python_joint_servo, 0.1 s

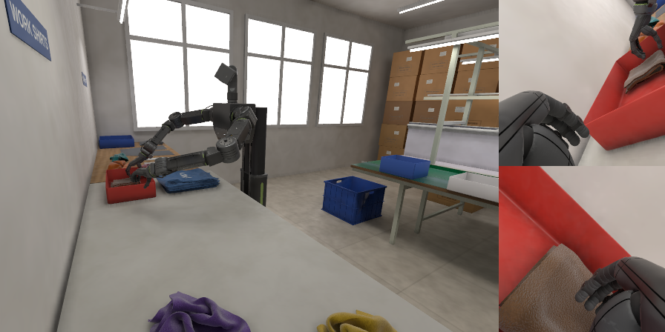R joints 81 48 -117 83 37 -31 75, 607 -286 67, 6 0 -100, 100 1 6, 44, tips 12 11 104, 18 67 105, 3 67 105, -11 68 102, -23 70 92. L joints 55 46 -71 77 130 -29 -71, 608 148 138, 25 -40 -88, -47 75 -47, 40, tips 13 -13 104, 18 -66 105, 3 -66 105, -11 -66 102, -23 -68 92. Torso joints 793. Base. Camera 711 1370 514, -48 -84 -24, -87 49 3
right.servo_j([1.405, 0.842, -2.035, 1.454, 0.653, -0.547, 1.307])
right.gripper.move(0.044)
right.move_thumb(0.012, 0.011, 0.104)
right.move_index(0.018, 0.067, 0.105)
right.move_middle(0.003, 0.067, 0.105)
right.move_ring(-0.011, 0.068, 0.102)
right.move_little(-0.023, 0.070, 0.092)
left.servo_j([0.953, 0.798, -1.244, 1.336, 2.262, -0.509, -1.241])
left.gripper.move(0.040)
left.move_thumb(0.013, -0.013, 0.104)
left.move_index(0.018, -0.066, 0.105)
left.move_middle(0.003, -0.066, 0.105)
left.move_ring(-0.011, -0.066, 0.102)
left.move_little(-0.023, -0.068, 0.092)
torso.move(0.793)
base.move(0.000, 0.000, 0.000)

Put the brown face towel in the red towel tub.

right.servo_j([1.304, 0.817, -1.986, 1.388, 0.539, -0.508, 1.380])
right.move_index(0.018, 0.068, 0.105)
